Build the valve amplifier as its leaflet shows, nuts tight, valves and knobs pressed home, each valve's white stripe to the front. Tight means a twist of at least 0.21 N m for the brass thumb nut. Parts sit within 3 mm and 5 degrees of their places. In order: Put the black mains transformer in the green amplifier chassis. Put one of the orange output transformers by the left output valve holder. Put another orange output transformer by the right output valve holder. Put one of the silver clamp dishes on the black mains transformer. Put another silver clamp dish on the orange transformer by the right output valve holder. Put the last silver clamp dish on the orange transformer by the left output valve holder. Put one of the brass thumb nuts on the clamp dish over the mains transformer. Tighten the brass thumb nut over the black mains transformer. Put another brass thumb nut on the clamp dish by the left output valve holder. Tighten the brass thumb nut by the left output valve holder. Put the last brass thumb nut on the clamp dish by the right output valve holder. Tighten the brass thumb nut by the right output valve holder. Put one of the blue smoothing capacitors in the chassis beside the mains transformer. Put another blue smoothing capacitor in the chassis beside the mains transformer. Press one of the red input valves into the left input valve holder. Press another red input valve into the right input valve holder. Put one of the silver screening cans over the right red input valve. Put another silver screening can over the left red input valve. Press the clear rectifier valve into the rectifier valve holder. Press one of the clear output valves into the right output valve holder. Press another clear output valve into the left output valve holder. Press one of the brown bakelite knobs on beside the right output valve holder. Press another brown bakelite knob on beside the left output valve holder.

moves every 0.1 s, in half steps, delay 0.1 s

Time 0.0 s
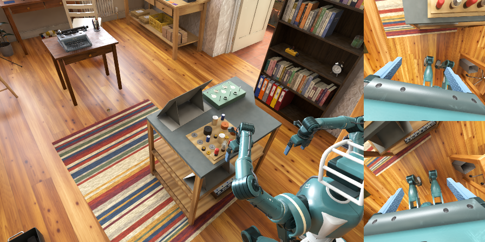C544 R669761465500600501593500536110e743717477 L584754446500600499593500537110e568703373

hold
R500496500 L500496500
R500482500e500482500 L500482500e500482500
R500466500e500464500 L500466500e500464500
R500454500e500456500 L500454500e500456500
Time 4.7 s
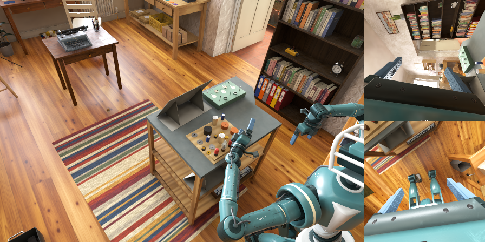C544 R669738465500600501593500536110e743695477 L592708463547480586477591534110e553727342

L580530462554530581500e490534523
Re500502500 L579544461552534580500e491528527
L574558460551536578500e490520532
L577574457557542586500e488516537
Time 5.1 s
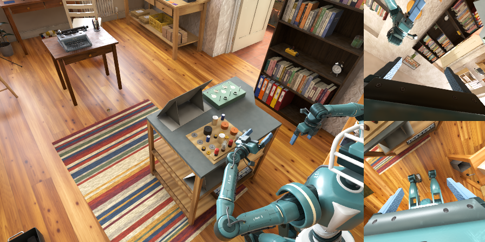C544 R669738465500600501593500536110e743695477 L608713455574484565448547571110e551734346

L563586460551544581500e488510540
L545590465545542576500e491506540
L530592467542544573500e491498537
L514594470538544572500e492492539
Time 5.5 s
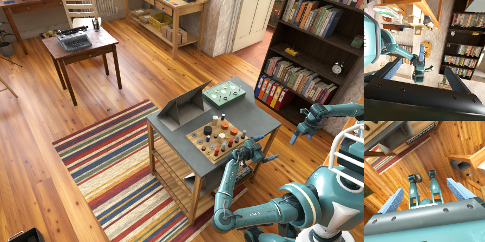C544 R669738465500600501593500536110e743695477 L622731446592515537465483592110e549736355

L499592475533544571500e493488537
L483586480530544568500e493486537
L469580483526544564500e496482534
Re503498500 L458572486522542563500e497478533
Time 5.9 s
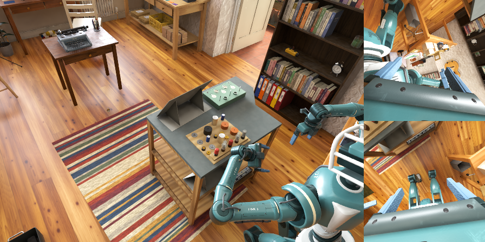C544 R669738465500600501593500536110e743695477 L622751440583554517514451586110e548734362

L451562491517540559500e500476530
L443552494514538556500e501474528
L439540496510534552500e501474523
L438530497507530549500e502474521
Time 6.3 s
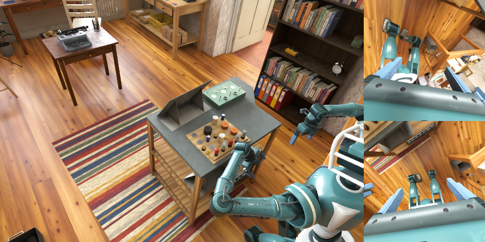C544 R669738466500600501593500536110e743695477 L610766438551586505564458564110e548728369

L439522499504528547500e501478517
L443514500503524541500e504478517
L448508501500520535500e502480513
L452504500499518531500e502482510
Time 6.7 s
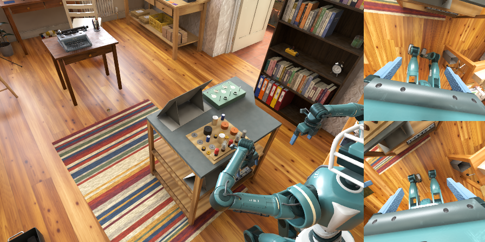C544 R669738466500600501593500536110e743695477 L597770438522598502586480548110e548723373

L459502501500514527500e503484508
L467498500500510521500e502488504
L476498500499508516500e502490504
L484498499499506510500
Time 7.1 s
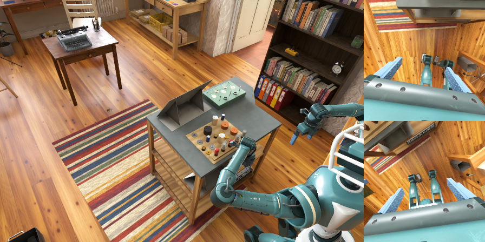C544 R669738465500600501593500536110e743695477 L589771438503600500592497539110e549720374

L493500499
L497500500
hold
hold
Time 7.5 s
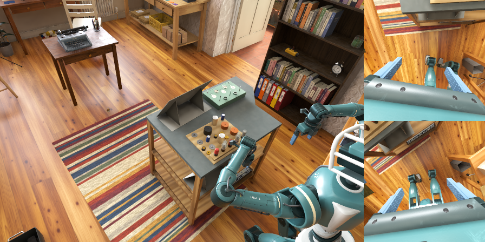C544 R669738465500600501593500536110e743695477 L587771438500600500593500537110e549720374

hold
B501498503
B503495511
B506491520
B509487529
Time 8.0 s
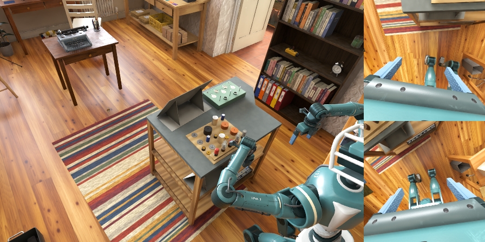C544 R668738467500600501592500539110e741695481 L587771437500600500592500540110e550720372

B511484537
B514480545
B516477552
B519474559
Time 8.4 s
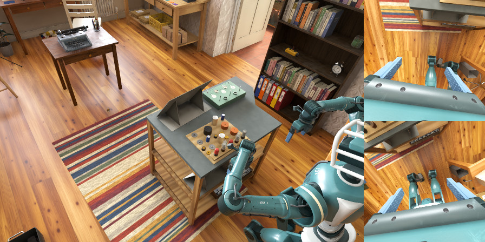C544 R663738472500600501587500549110e735695492 L586771433501600500587499550110e555720365

B520472565
B522470570
B524468574
B525467577
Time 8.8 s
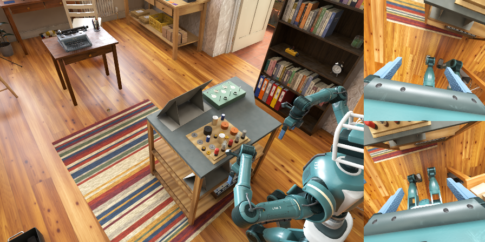C544 R651738480500600501574500568110e714695518 L584770425500600500573499568110e572720351

B526466580
L500500500 B526465581
B526465581
B526466581
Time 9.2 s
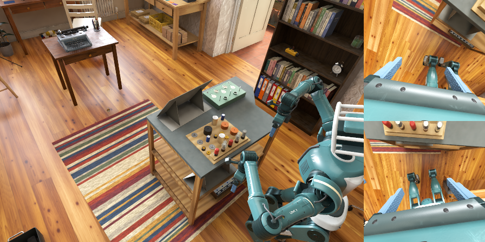C544 R636738486500600500555500583110e689695538 L585770416500600500554500584110e591720341

B525466579
B524467576
B523469572
B522471568
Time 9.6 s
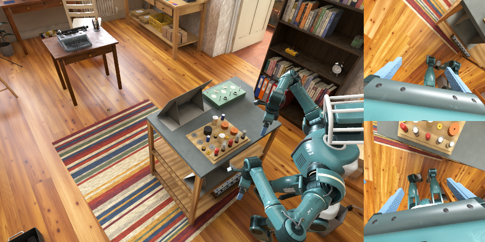C544 R623738488500600500537500593110e667695548 L587770409500600500536500593110e606720337

B520473563
B517476557
B515479549
B513481541
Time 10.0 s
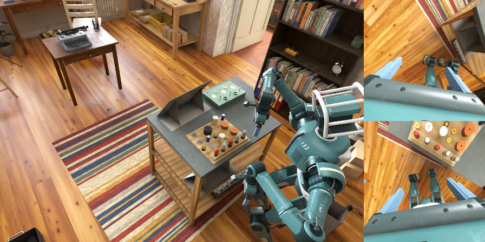C544 R611738487500600500519500598110e642695554 L590771403500600500518500598110e623720336

B510485534
B507489526
B505493516
B502497507
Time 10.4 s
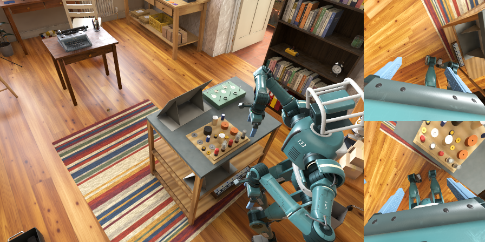C544 R604738485500600500509500600110e626695556 L592771400500600501508499600110e633720337

hold
hold
hold
hold
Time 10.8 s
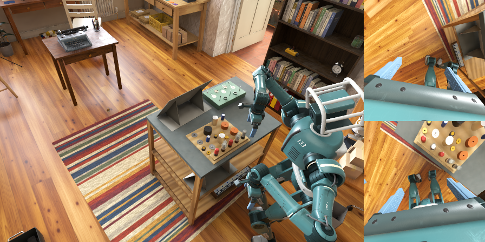C544 R604738485499600500509500600110e626695556 L593771399500600500508500600110e633720336

hold
R496498499499504501500
R482494499494512503500
R460486502490526505500
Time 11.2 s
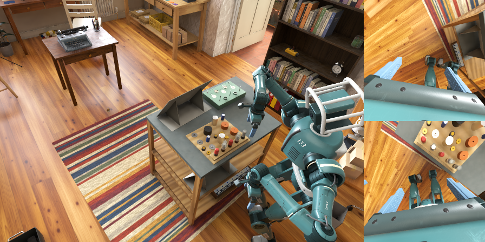C544 R603738485499600500511501599110e626695556 L592771400500600500508500600110e633720337

R438476506485544508500e498514511
R413468513478560512500e498520517
R392462527472574513500e502522521
R376456547468588511500e505524524
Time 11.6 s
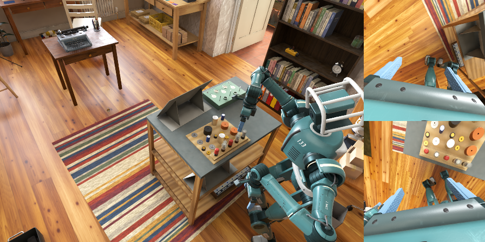C544 R585731489487598486552518583110e626698560 L592771400500600500508500600110e633720337

R362454572464600510500e506526527
R355456603461610510500e507528531
R355462636457618509500e509530532
R365472667455624508500e511532532
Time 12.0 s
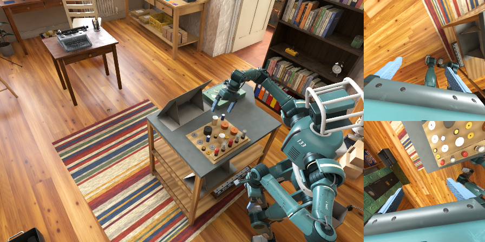C544 R559723507467592478590537524110e627702564 L592770400500600500508500600110e633720337

R381484694455626505500e517532532
R404498716453624504500e516532530
R432512727456620504500e514532529
R460526729461616505500e518530530
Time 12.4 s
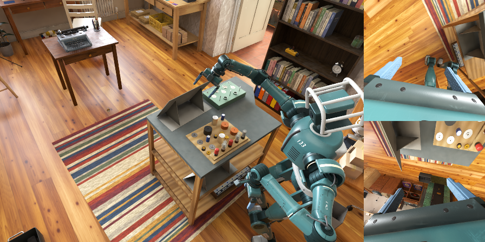C544 R536720550447584488566532432110e630709570 L592771400500600500508500600110e633720337

R487536717465608503500e520526526
R508540699469598504500e517524523
R523542674475584504500e517520520
R530540646480570504500e512516516
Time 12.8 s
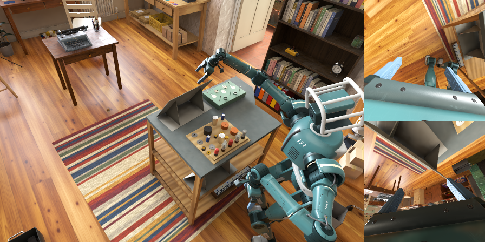C544 R536728595444582510497510401110e633715575 L592771400500600500508500600110e633720337

R531532612487554502500e509512511
R526524575492538500500
R515512540496522502500
hold
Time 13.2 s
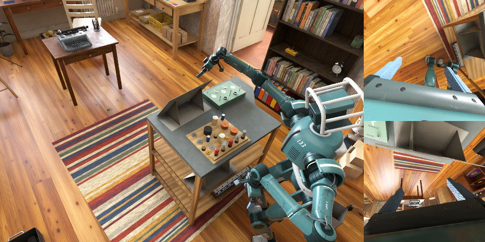C544 R543735617448583522460500408110e635718578 L592771400500600500508500600110e633720337

hold
R500500500
hold
hold
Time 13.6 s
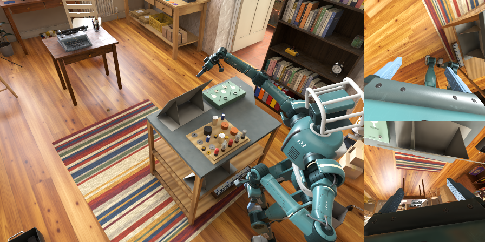C544 R543735618448582523460500408110e636718578 L592771400500600500508500600110e633720337

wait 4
R514520478500500500462
R532540456
R547556442
R552566431499500499500
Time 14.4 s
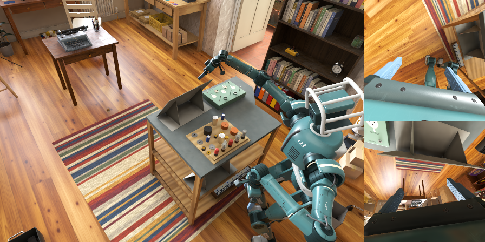C544 R546739613448582523460500408110e642722583 L592771400500600500508500600110e633720337

R552572425498500496500
R547572424497500494500
R540574420495500490500
R535574416492500485500
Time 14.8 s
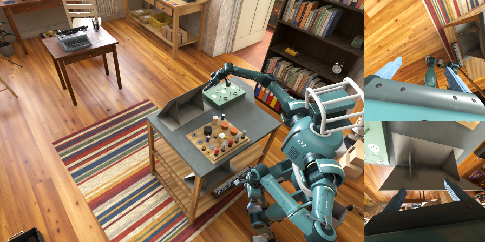C544 R556754597449583523460501408092e656729590 L592771400500600500508500600110e633720337

R528576412491500481500
R520576413489498476500
R511576410489498471500
R504572409487500467500
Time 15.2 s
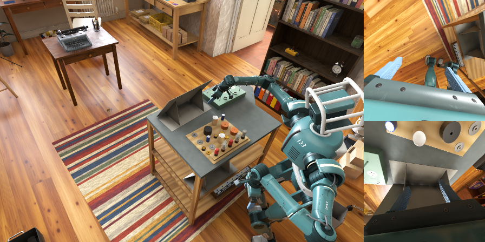C544 R562772576463591516460500408072e652733589 L592770400500600500508500600110e633720337

R498570412486500465500
R496568415486500465500e426510457
R494566417486500465500
R494560427487500469500
